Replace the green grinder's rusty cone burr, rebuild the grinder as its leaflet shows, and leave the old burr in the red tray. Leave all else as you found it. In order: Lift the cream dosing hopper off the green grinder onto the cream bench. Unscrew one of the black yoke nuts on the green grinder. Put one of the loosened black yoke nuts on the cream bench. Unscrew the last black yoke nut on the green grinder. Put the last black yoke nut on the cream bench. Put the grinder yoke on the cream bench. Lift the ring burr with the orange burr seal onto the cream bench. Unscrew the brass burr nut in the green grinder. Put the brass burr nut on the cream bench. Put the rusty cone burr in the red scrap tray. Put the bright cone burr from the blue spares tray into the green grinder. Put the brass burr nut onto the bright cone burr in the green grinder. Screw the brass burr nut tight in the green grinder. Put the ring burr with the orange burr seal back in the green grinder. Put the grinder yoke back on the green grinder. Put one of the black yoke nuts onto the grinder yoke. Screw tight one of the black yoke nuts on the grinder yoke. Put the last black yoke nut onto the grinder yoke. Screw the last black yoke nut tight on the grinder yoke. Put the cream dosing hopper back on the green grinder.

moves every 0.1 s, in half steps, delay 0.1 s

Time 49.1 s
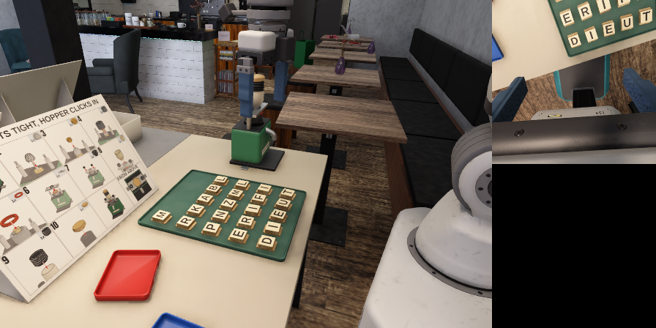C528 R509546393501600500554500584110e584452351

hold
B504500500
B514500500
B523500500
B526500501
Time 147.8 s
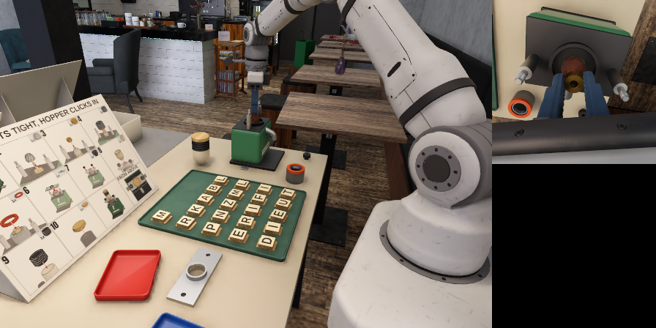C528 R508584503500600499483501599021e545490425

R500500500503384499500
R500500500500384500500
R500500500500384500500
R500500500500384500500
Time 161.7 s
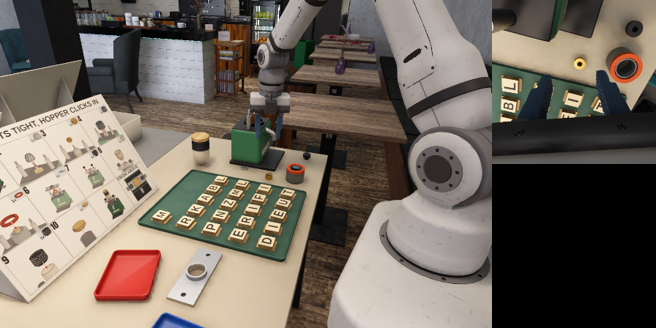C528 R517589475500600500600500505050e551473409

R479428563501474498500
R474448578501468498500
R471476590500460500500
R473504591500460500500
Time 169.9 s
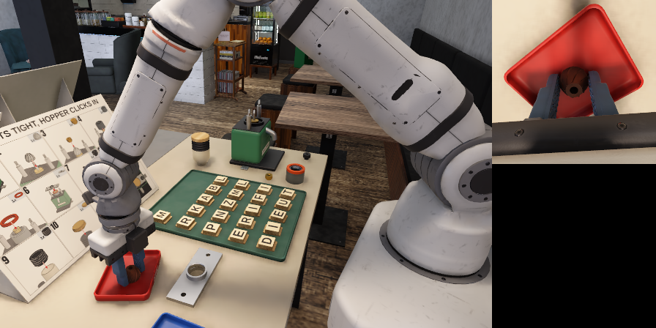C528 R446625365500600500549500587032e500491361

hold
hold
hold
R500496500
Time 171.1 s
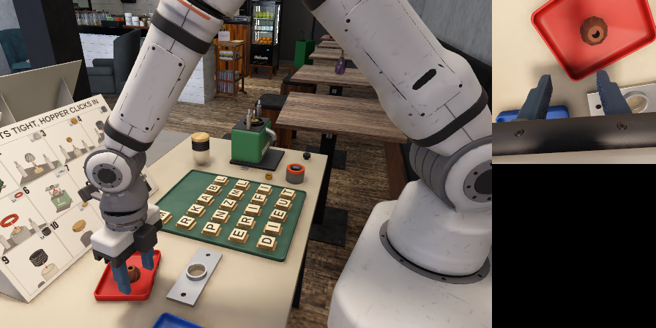C528 R457615350500600500538500593050e510480351

R554492419500480500500
R553492421500480500500
R548492425498480499500
R544492435498482499500
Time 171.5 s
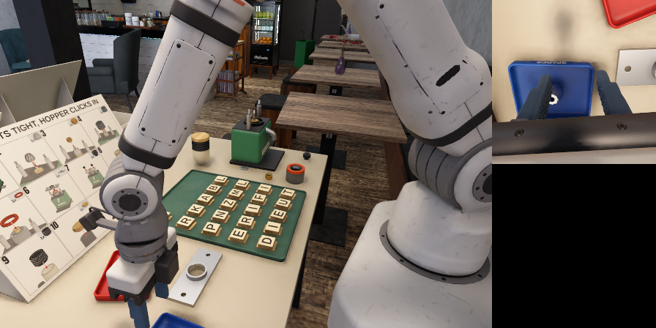C528 R468613333500600500523500597050e517475342

R531494453500488500500
R519496469500494500500
R509500485
hold
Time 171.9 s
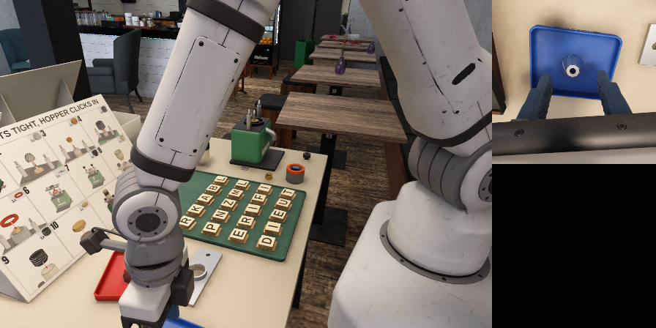C528 R473612325499600500517500599050e520474338

hold
R500502500
R500514500
R499530502
R499542502
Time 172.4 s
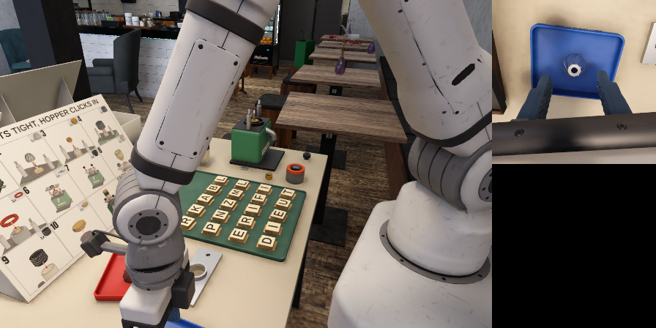C528 R473614325500600500517500599050e517476337

R500548500
R500542500
R500532500
R500518500
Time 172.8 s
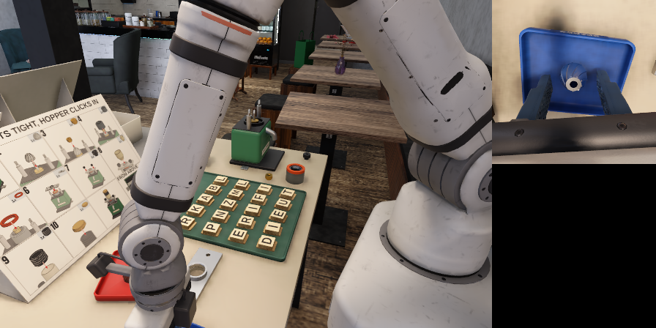C528 R473624325500600500517500598050e511481335

hold
hold
R500498500500498500472
hold
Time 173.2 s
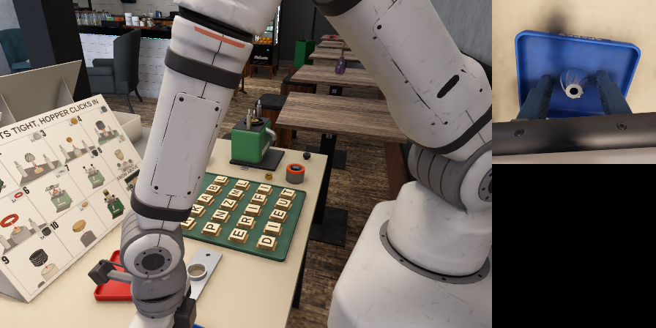C528 R473625325500600500517500599050e511482335

hold
hold
hold
hold
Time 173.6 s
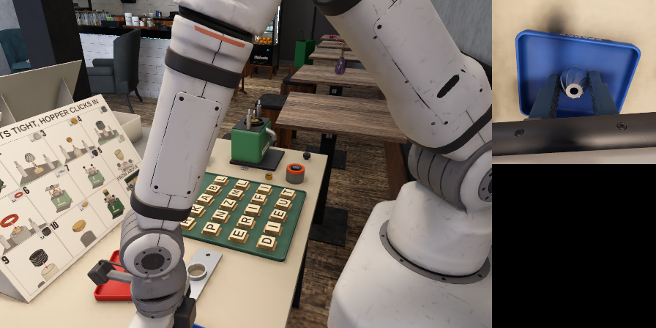C528 R473625325500600500516500599032e511482335

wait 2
R502482501
R502464505
R506454525500504500500
R511452552500508500500
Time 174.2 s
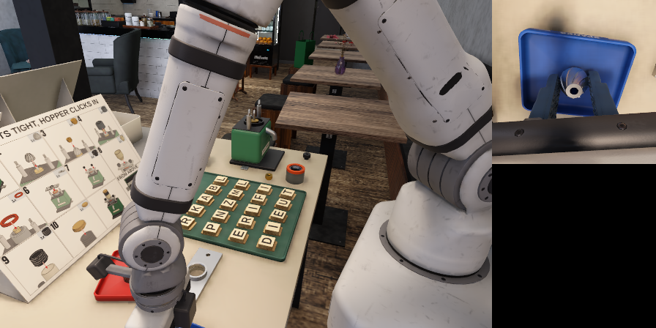C528 R473620326500600500517500599032e515477338

R515458580500512500500
R518466597500516500500
R519470604500518500500
R521470605501516498500
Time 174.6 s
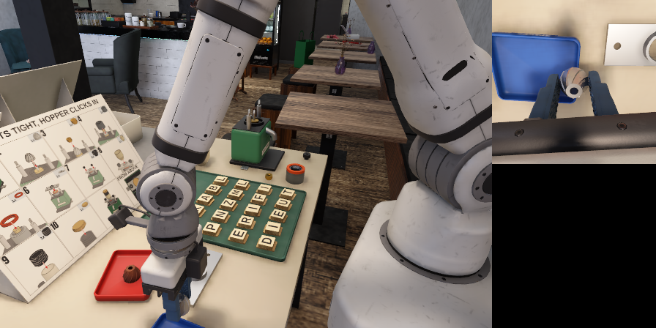C528 R476612344499600499527501596032e522470350

R521470605501516498500
R521470605503516499500
R521470605502516501500
R520470607502516501500
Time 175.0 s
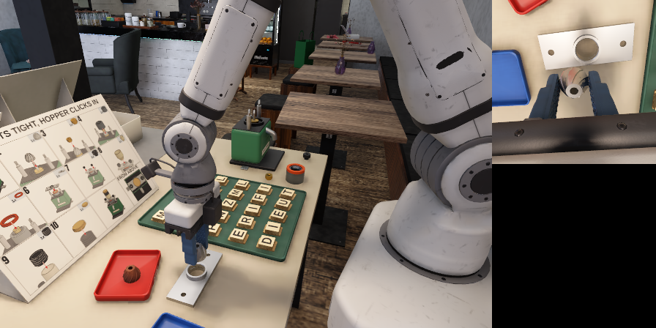C528 R481605367500600500538501592032e529466362

R520470607501516498500
R520472607501516498500
R520472607503516499500
R521470605503516499500
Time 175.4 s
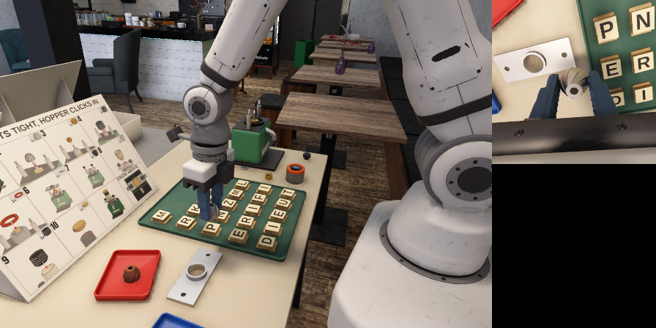C528 R485599390500600499549501587032e536464372

R519470604502516501500
R520470607502516501500
R520470607501516498500
R520470607501516498500
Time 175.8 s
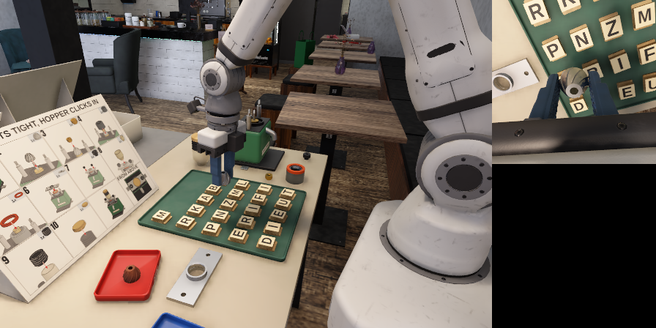C528 R490593413499600500559501581032e541463381

R520470607503516499500
R520470607502516501500
R519470604500516500500
R519470604501516498500
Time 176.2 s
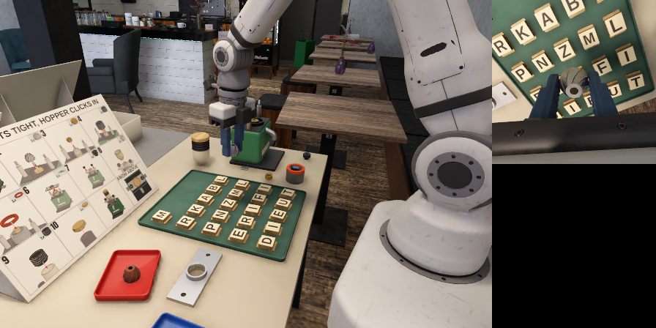C528 R494586436499600500569501573032e544465389

R521472605503516499500
R521470605502516501500
R521470605500516500500
R519470604500516500500
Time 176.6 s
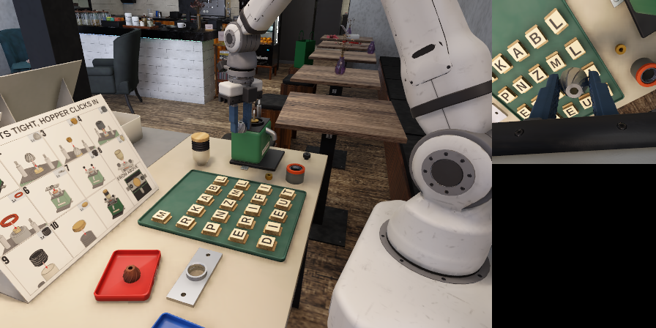C528 R498580459499600500577501564032e546469399

R519474604501516498500
R522476603503516499500
R526486605502516501500
R528496606500518500500
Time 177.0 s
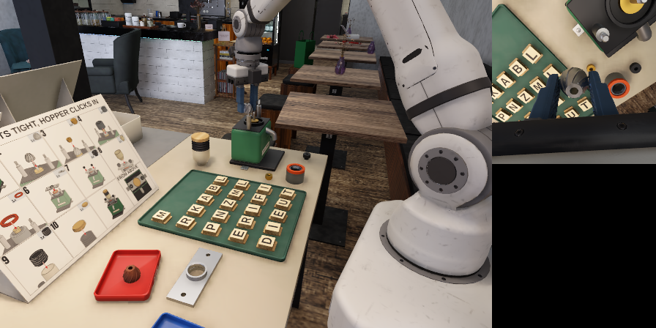C528 R503574482500600500584500554032e546477412

R526506600500518500500
R521514587502514501500
R514524551502508501500
R505532518
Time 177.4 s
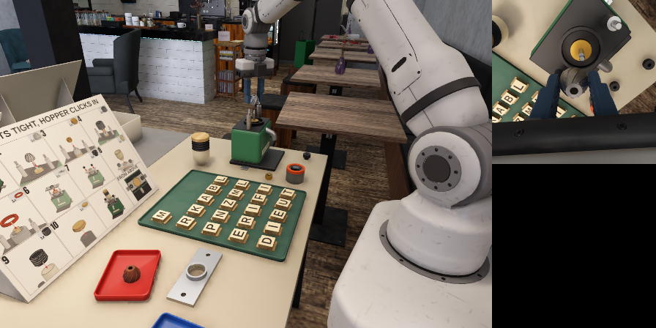C528 R508577502500600499590501544032e546488424

R499522502
hold
hold
hold
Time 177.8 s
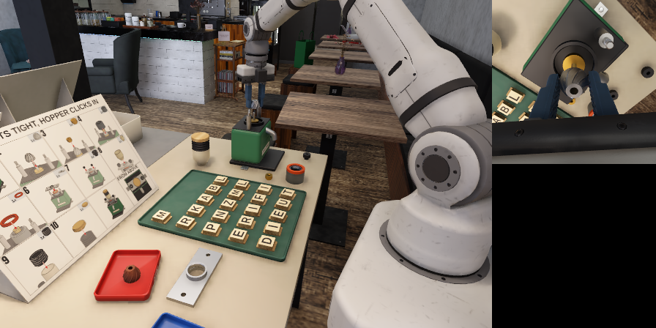C528 R508580503500600500590500543032e546489424

hold
R500502500
R500506500
R500510500
R502510501
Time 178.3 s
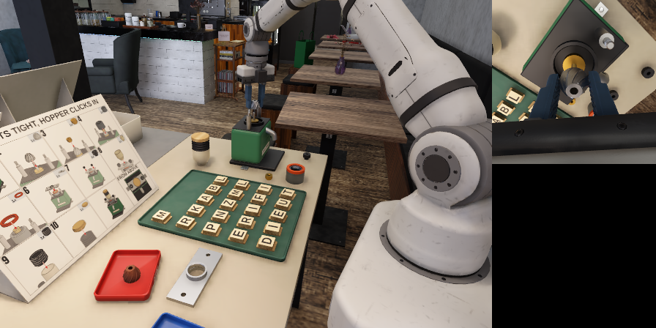C528 R508581503500600500590500543032e546489425

R502510501
R500510500
R501510498
R500510500
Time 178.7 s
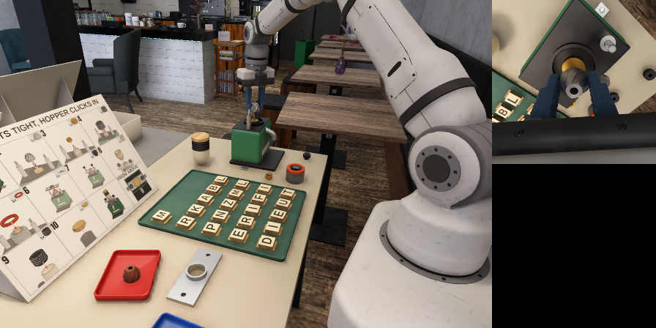C528 R508584503500600500590500543032e546490425

R500508500
R500508500
R500508500
R500510500
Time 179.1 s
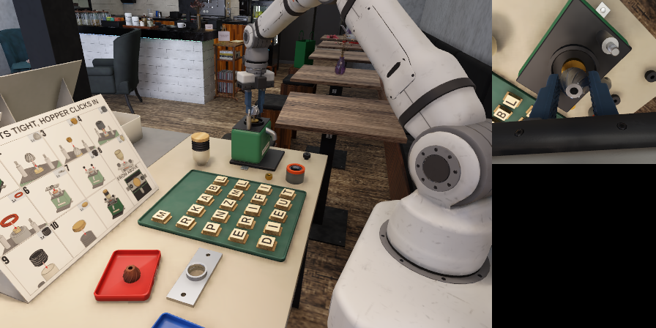C528 R508586503500600500590500543032e545491426

R500510500
R501510498
R501510498
R500510500
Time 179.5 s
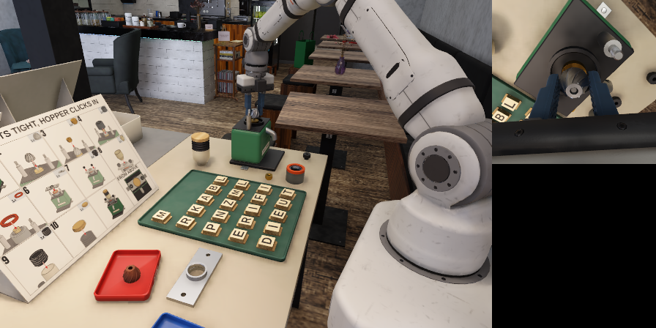C528 R508589503500600500590500543032e545492426

R500510500
R500510500
R501510498
R502510501
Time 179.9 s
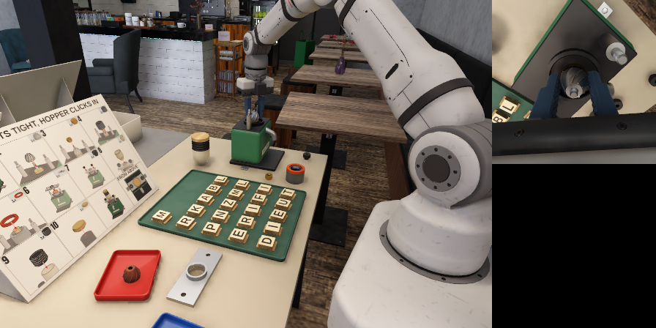C528 R508591503500600500590500543032e545493427

R502510501
R502514501
R499500502
R500500500
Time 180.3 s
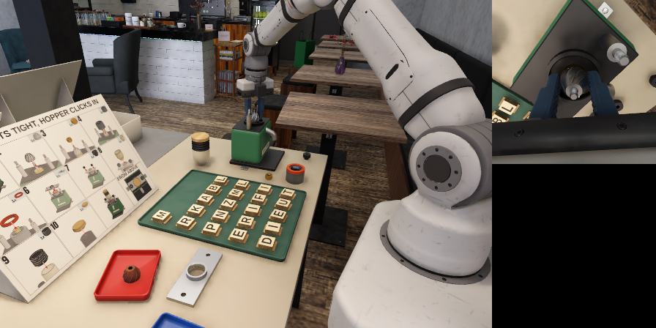C528 R508591503500600500590500543032e544493427

hold
hold
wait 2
R502500501500500500518
hold
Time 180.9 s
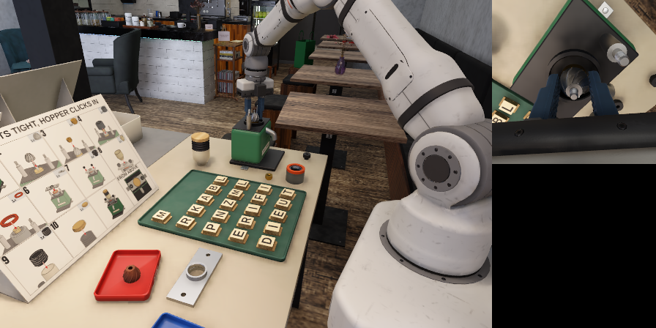C528 R508591503500600500590500543032e545493427

hold
hold
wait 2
R500498500
R500482500
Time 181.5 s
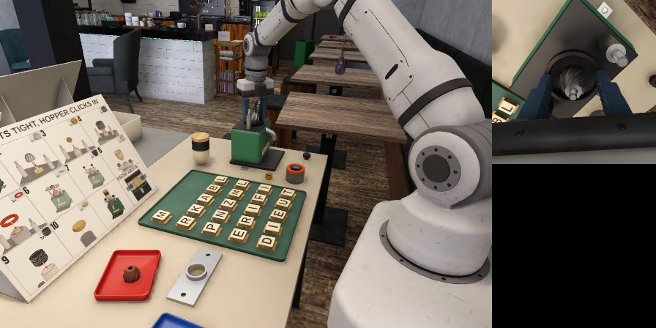C528 R508591503500600500590500543050e545493427

R501462498
R502440492
R506428483500504500500
R517440450500520500500
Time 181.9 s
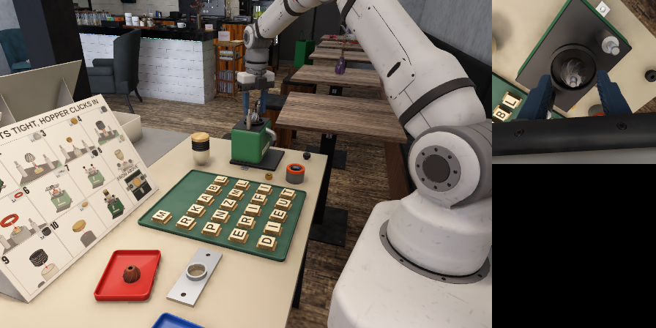C528 R508582502500600500590500543050e546487423

R526466417500536500488
R530500404500540500500
R528532407500538500500
R524564425498532499500
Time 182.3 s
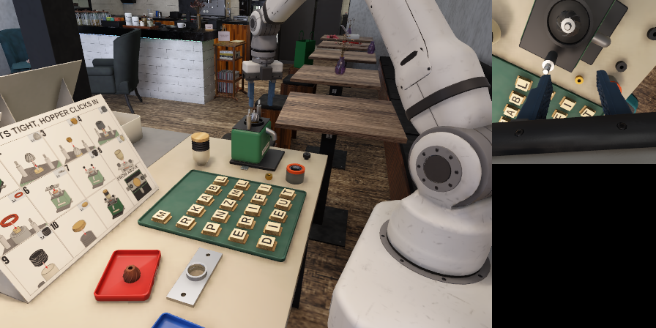C528 R514577485500600501598500519041e551474410

R519584440498524499500
R516596452500520500500
R513600458500518500500
R512598461500516500500
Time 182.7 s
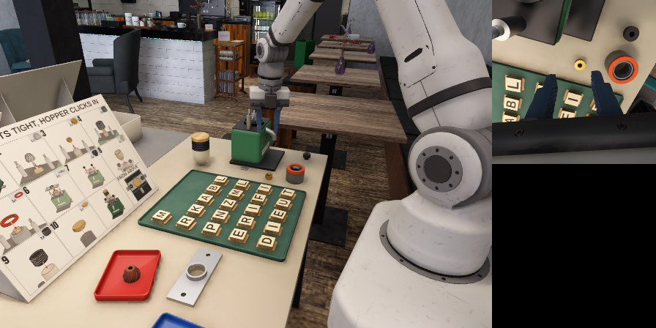C528 R518596472500600501600500500038e550475411

R510590469500514500500
R508568479
R503546488
R500522496
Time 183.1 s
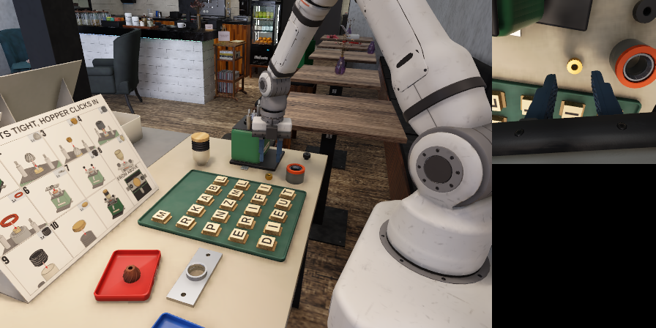C528 R520614466500600500600500493038e546481417

hold
hold
hold
hold
R500510500
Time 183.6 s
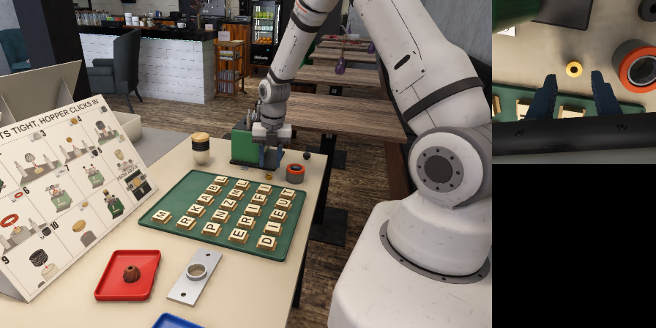C528 R520615466500600501600500493038e546481417

R501524498
R500536500
R500540500
R500534500
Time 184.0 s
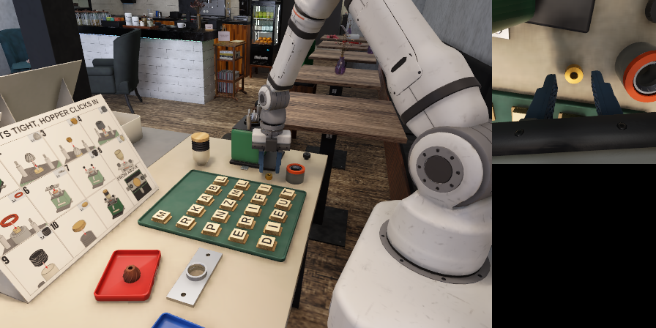C528 R520622466500600500600500493038e544486420

R500524500
R500512500
hold
R500500500
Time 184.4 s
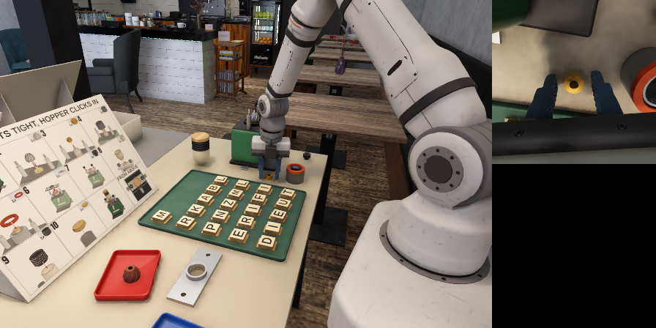C528 R520626466500600500600500493038e543488422

R500500500500500500472
hold
hold
hold
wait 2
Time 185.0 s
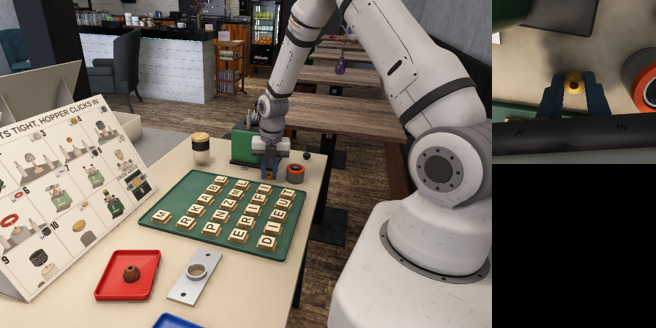C528 R520626466500600500600500493021e543488422

hold
hold
R500480500
R501458503
R499430506500498500500
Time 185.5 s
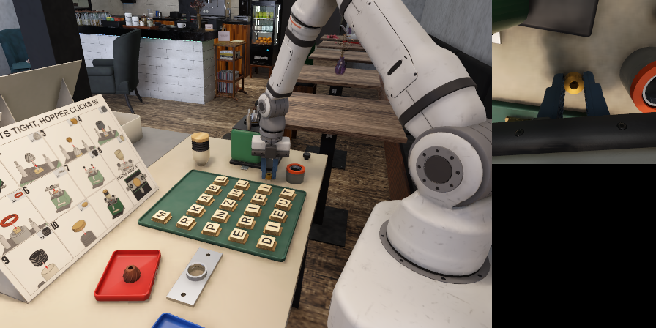C528 R520623466500600501600500493021e544485420

R496410514500494500500
R492400521500492500500
R492398527498490499500
R489398537498484499500
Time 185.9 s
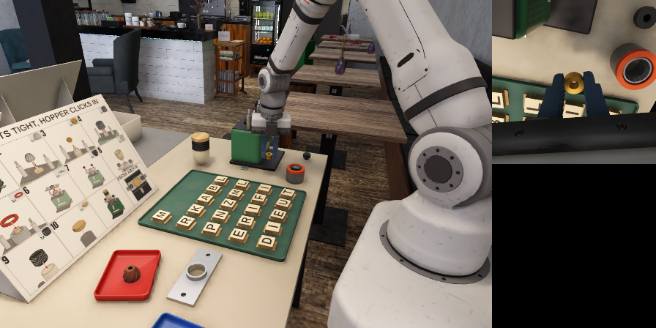C528 R519603470500600501600500498021e549476412

R488400545500480500500
R484406552500478500500
R482414558500476500500
R477434573500472500500
